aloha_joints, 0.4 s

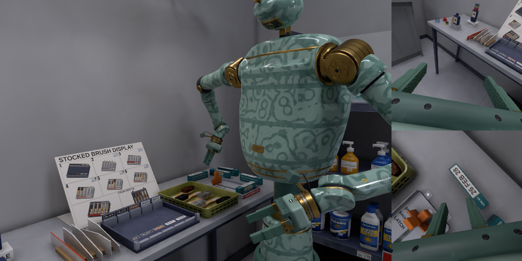R joints -28 87 -89 81 -70 -63 33, -39 -634 926, 43 -11 -90, -24 -97 0, 35. L joints -25 39 -9 114 73 -20 138, 368 238 1004, 76 -50 -41, -58 -81 -8, 110. Torso joints 519. Base. Camera 817 759 1338, -49 -86 -14, -87 50 -3
[-0.433, 0.673, -0.151, 1.995, 1.280, -0.349, 2.411, 1.00, -0.486, 1.521, -1.559, 1.415, -1.218, -1.099, 0.568, 0.32, 0.519, 0.000, 0.000, 0.000]

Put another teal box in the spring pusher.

[-0.433, 0.672, -0.151, 1.994, 1.280, -0.349, 2.410, 1.00, -0.425, 1.362, -1.562, 0.918, -1.667, -1.167, 0.761, 0.32, 0.519, 0.000, 0.000, 0.000]
